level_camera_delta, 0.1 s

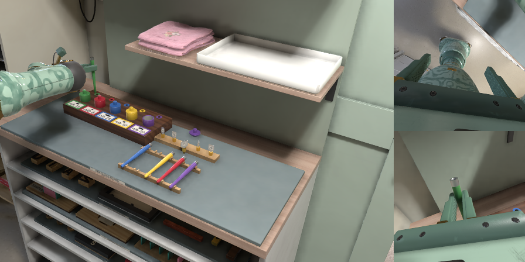R -373 580 1395, 72 9 69, 69 0 -73, 12. L -672 396 1066, 0 100 0, 99 0 -11, 110. Base. Camera 1609, 2 52 85, 100 -5 0

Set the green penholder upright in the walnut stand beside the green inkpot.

R505503505500500500488 L500500500 B500500500
